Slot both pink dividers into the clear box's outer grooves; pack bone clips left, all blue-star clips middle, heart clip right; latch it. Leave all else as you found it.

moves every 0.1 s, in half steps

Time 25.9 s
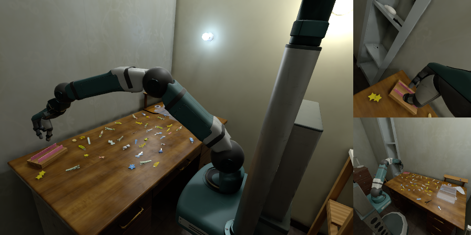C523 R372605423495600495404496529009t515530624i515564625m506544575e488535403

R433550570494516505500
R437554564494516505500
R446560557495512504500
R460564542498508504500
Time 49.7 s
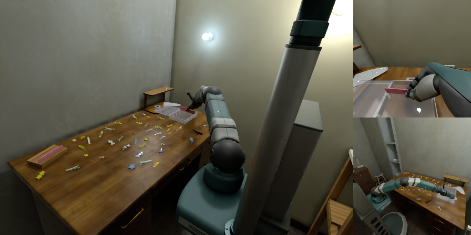C523 R532629598443571542568511573000t514539625i517552626m505541564e548561470

R499502498
hold
R500502500
R501502502
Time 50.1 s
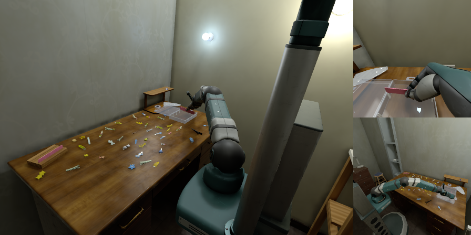C523 R532629598443571542568511573000t514539625i517552626m505541564e548561470

hold
R500502500
R499502498
hold
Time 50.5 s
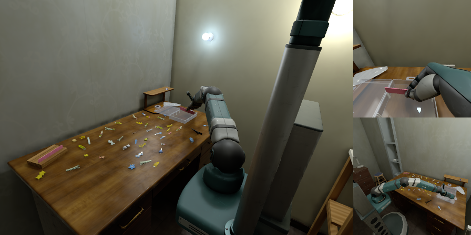C523 R532630598443571542568511573000t514539625i517552626m505541564e548561470

R499502498
R500502500
hold
R501502502
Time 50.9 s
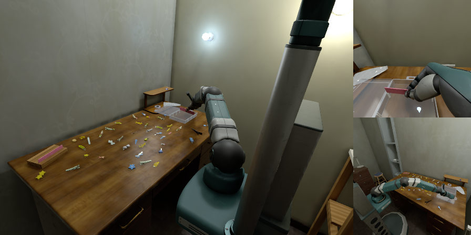C523 R532630598443571542568511573000t514539625i517552626m505541564e548561470

hold
R500502500
R500502500
R500504497
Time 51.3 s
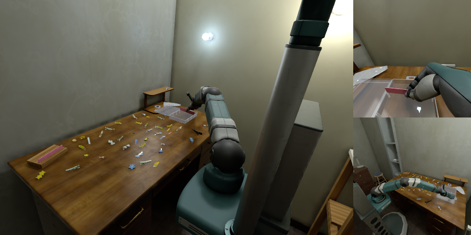C523 R532631598443571542568511573000t514539625i517552626m505541564e548562470

hold
R500502500
hold
R501502502
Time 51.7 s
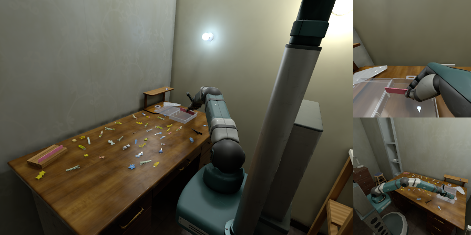C523 R532631598443571542568511573000t514539625i517552626m505541564e548562470

R500502500
R500502500
R500502500
R500502500
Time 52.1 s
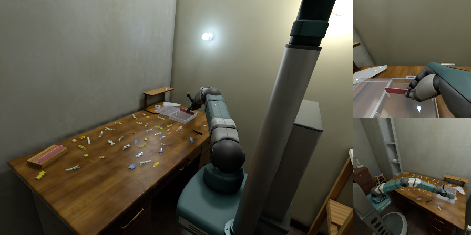C523 R532632598443571542568511573000t514539625i517552626m505541564e548562470

hold
hold
hold
R500504500
R500508500
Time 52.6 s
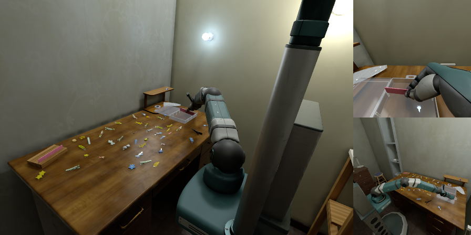C523 R532632598443571542568511573000t514539625i517552626m505541564e548563471

R500514500
R500516500
R500516500
R500514500
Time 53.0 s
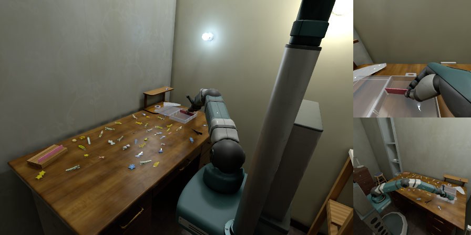C523 R532635598443571542568511573000t514539625i517552626m505541564e548564471

R500512500
R500508500
hold
hold
Rt500502500i500499500
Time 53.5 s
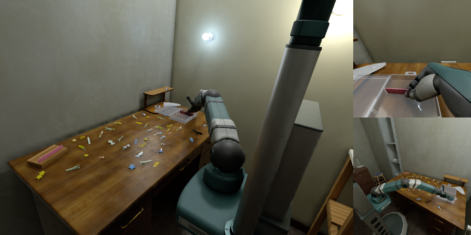C523 R532637598443571543568511573000t514539625i517552626m505541564e548565471

Rt499500500i500501500
Rt500498500i500502500
Rt500496499i499505500
Rt501490499i498515501m500501503
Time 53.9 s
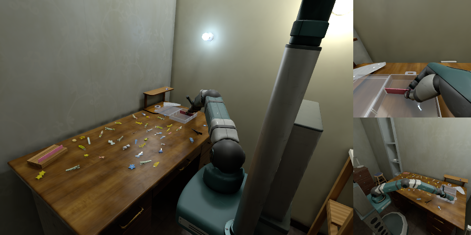C523 R532637598443571542568511573000t514537625i517551626m505541564e548565471

Rt501488499i498518499m501501505
Rt501494500i499512499m501502506
Ri499504499m501501504
Rt500502500i500499500
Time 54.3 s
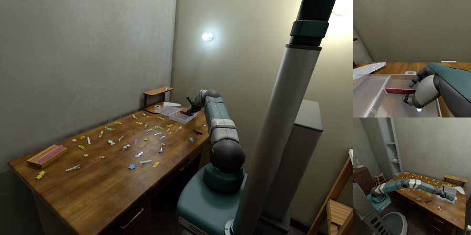C523 R532637598443571542568511573011t515528625i515567625m506542570e548565471

Rm500500502
Ri500498500m500500502
Rm500500502
R500496500m500501502
R500486500
R502472499
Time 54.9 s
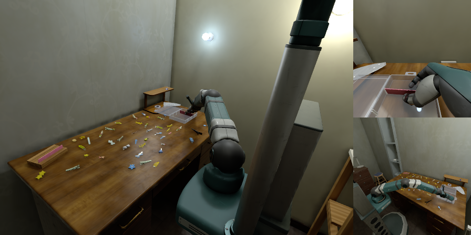C523 R532636598443571542568511573009t515529624i515565625m507543573e548565471

R500456497m500501501
R487444488499496498500
R466432469499492496500
R442442447499486493500
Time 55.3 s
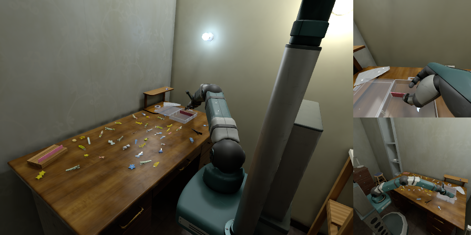C523 R529625595443572541566510574010t515529624i515565625m507543574e547556468

R426466432499482490500
R417488424498478488500
R413496422498476488500
R411494421498476488500
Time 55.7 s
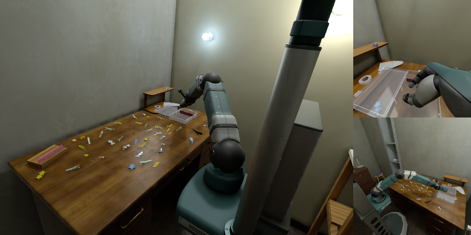C523 R514621580443576532556506583010t515529624i515565625m507543574e542541460

R413496419499476490500
R413496419499476490500
R410496419499476490500
R410496419498474488500
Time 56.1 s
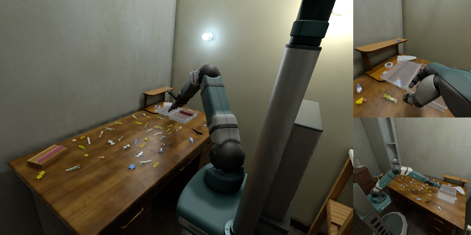C523 R497620563444580523541502591010t515529624i515565625m507543574e536533452

R410496419498474488500
R411496421499474490500
R408496420499472490500
R410496419501472489500
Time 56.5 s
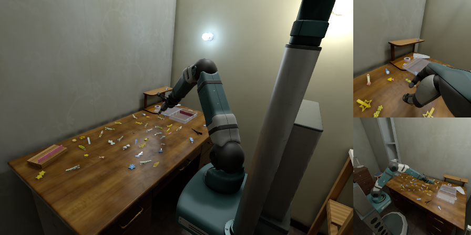C523 R480620547447584513524500597010t515529624i515565625m507543574e530527444

R410496419502472490500
R410496419502472490500
R410496419502470490500
R410496419502470490500
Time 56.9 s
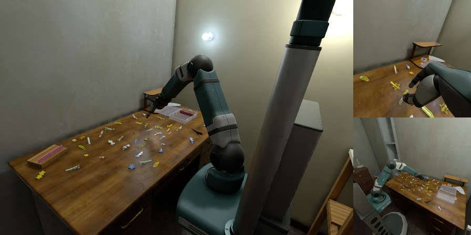C523 R462619530452588504503497600010t515529624i515565625m507543574e525523437

R410496419502470490500
R409496417502470490500
R410496416502470490500
R410496416503470492500
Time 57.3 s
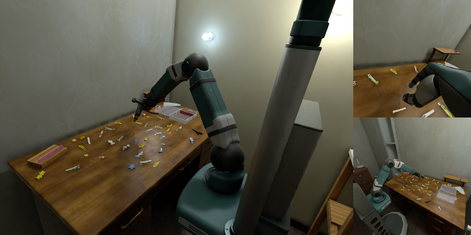C523 R445618514459591496482496598010t515529624i515565625m507543574e520522432

R412496418503470492500
R412496418503470492500
R410496416503470492500
R410496416503470492500
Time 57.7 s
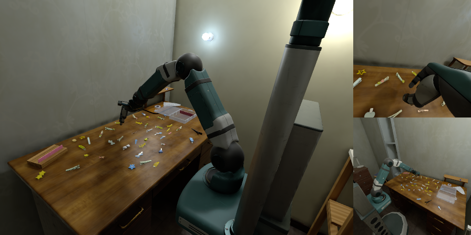C523 R428618497466593491461495592010t515529624i515565625m507543574e513522426

R412498415505470493500
R412496415505470493500
R412496415506470492500
R412496415506470492500
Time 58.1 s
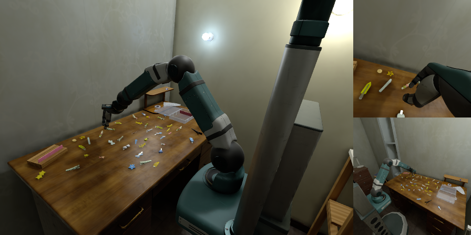C523 R410617480474596488442494581010t515529624i515565625m507543574e506525422

R412498415506470495500
R412496415506470495500
R412498415506472495500
R412496415506472495500
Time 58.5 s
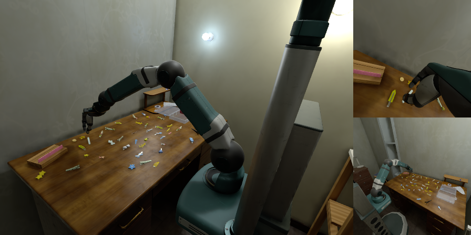C523 R393617464481597488426494567010t515529624i515565625m507543574e498529417

R415496415506472495500
R415498415508472494500
R415500415506472495500
R418512420507474496500
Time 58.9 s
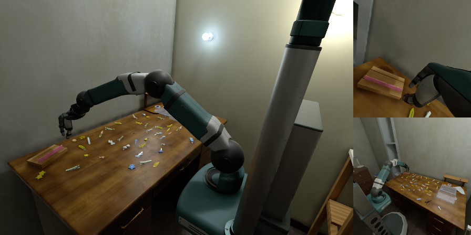C523 R378616449487599489415495553010t515529624i515565625m507543574e488538413

R429526429506478498500
R450536451504486499500
R476536475
R495528491
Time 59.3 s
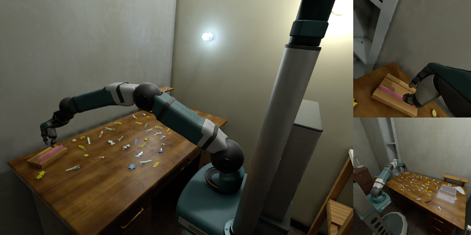C523 R366623437491599491409495541010t515529624i515565625m507543574e480548410

R500518497500500500500
R500510500
R500506500
R501504502
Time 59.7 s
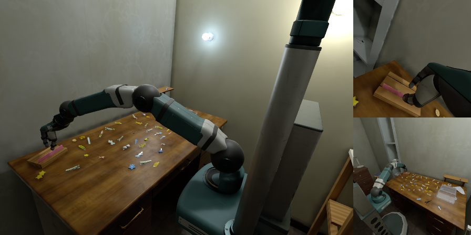C523 R366625436491599491409495541010t515529624i515565625m507543574e480549410

R500502500
hold
hold
R500508500
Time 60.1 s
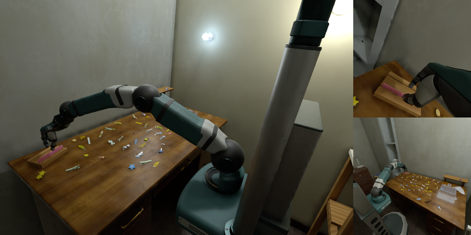C523 R366626436491599491409495541010t515529624i515565625m507543574e480549410

R500516500
R501526502
R501530502
R501526502498502501500
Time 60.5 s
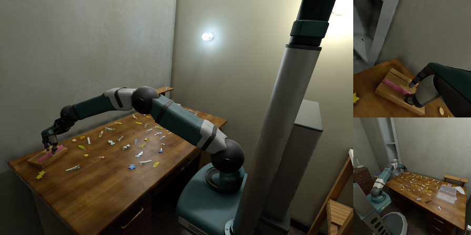C523 R366631436491599491409495541010t515529624i515565625m507543574e479551410

R500518500
R500510500
R500506500
hold
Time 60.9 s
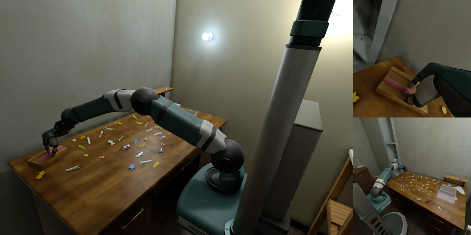C523 R366633436490599491409495542010t515529624i515565625m507543574e478552410

hold
Rt500501500i500499500
Rt500505500i501495500
hold
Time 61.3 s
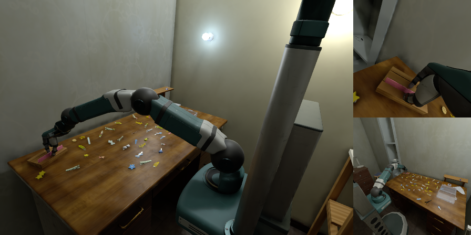C523 R366633436490599491409495542006t515532624i516562626m507543574e478552410

Rt500505500i501495500
Rt500505500i500495500
Rt500505500i500495500
Rt500505500i500495500
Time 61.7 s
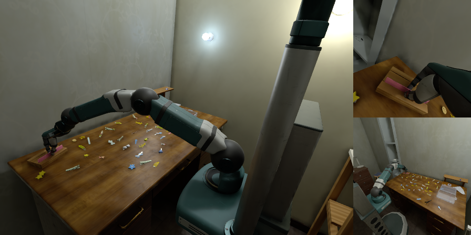C523 R366633436490599491409495542000t515537625i516556626m507543574e478552410

Rt500505500i501494500
Rt500505500
R500496500t500503499i501496499
R500492500t501504498i501495498m500500497
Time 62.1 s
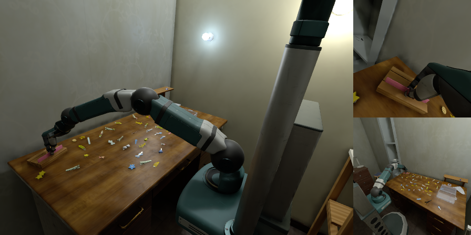C523 R366633436490599491409495542000t515540625i517553626m507544574e478552410

R500484500
R500474500t501508498i501493498m500500497
R500466500m500500497
R500462500t500507498m500500497
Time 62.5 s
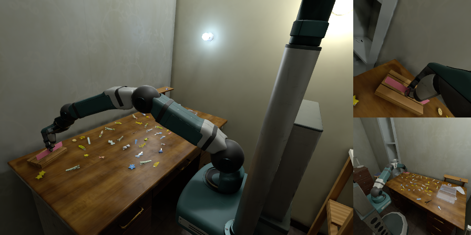C523 R366627436490599491409495542000t516540625i517553626m507544569e479550410

R500466500
R500474500m500500498
R500482500
R500488500
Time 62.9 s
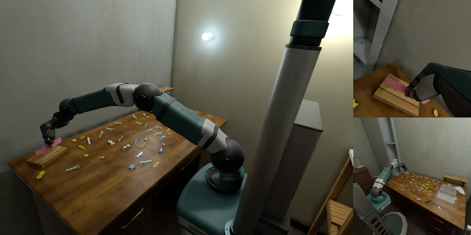C523 R366622436490599491409495542000t515540625i517552626m507544567e480548410

hold
R500498500
hold
hold
Rm499498500
hold
hold
Rm499499499
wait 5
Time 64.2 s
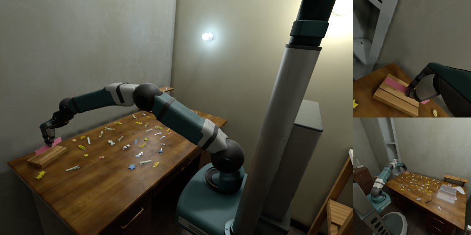C523 R366622436490599491409495542000t515540625i517552626m505541566e480548410

R511500519501502502500
R524500543501506502500
R538500570500512500500
R547500586498516501500
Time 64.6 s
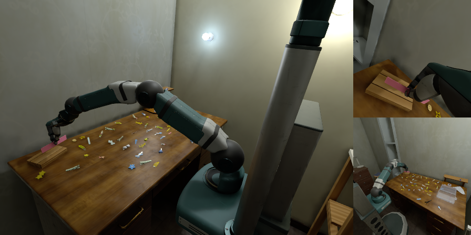C523 R370622444489599492411494545000t515540625i517552626m505541566e483545412

R552500595498516501500
R553500596501516502500
R553500596501516502500
R555500598500518500500
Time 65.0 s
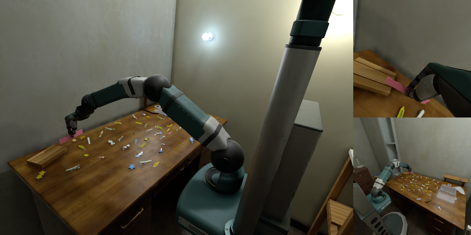C523 R380622463487599493417493555000t515540625i517552626m505541566e488542419

R555500598500518500500
R556500597501516502500
R559500594501516502500
R563500593501518502500
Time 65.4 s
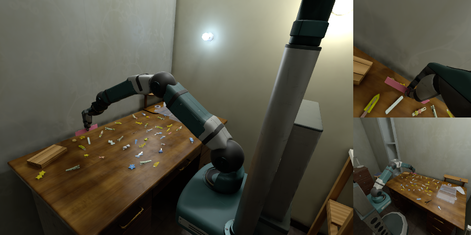C523 R391622482485599495424492565000t515540625i517552626m505541566e493540426

R570502588501518502500
R574500584501516502500
R579498580501516502500
R580500579500518500500
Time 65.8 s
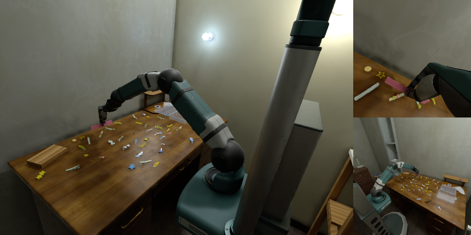C523 R405622499484599497433491574000t515540625i517552626m505541566e499537432

R580500576501518502500
R580500576501518502500
R580500576501516502500
R580504576502516499500
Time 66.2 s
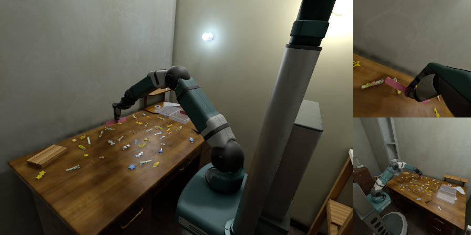C523 R421622515482598500443490581000t515540625i517552626m505541566e506535437

R578518573500516500500
R569536565501514502500
R545548543501510502500
R521552519
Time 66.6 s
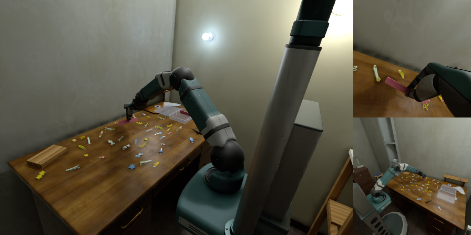C523 R434628527482598502451489587000t515540625i517552626m505541566e510538443

R507542505
R503532500
R501518502
R500514500
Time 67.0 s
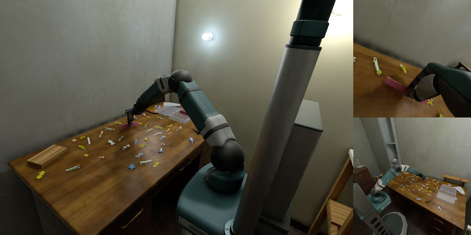C523 R435635527482598503451489587000t515540625i517552626m505541566e508541445

R501506502497504503500
R503502500495510507500
R503500500492518512500
R503500500489522518500
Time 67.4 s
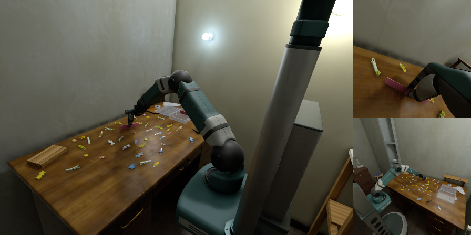C523 R435636527478597501458490590000t515540625i517552626m505541566e509541445

R504502502487526522500
R506502500488528523500
R504502499490526525500
R504502499490526525500
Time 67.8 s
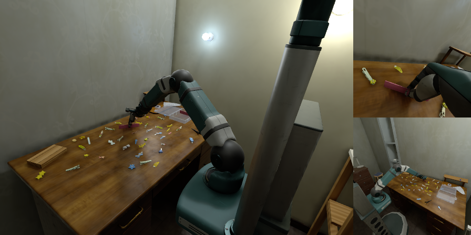C523 R435636527462593498477492597000t515540624i517552626m505541566e509540445

R504502499491526526500
R504504499491526526500
R504502499492524528500
R504502499493524529500
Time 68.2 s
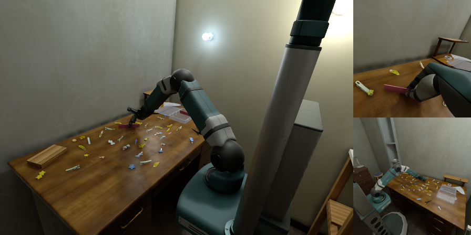C523 R435637527445584500495497600000t515541624i517552626m505541566e510539445

R506504498495522531500
R506506498496522532500
R504506499498520531500
R504506499499518533500
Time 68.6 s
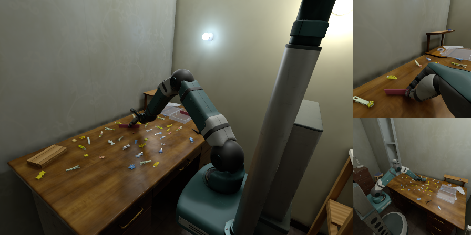C523 R436637527429570508511501599000t514541624i517552626m505541566e510540445

R505506496499516533500
R505506496500516534500
R503506497499512530500
R502510499499510524500
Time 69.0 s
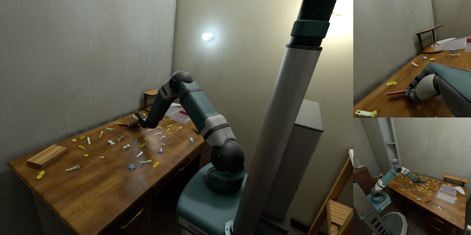C523 R436637527416552516521504598000t513540624i517552626m505541565e509542446

R499508498499506517500t502505499
R499506498499504511500t503505499i501494498
hold
R497504500i500498499
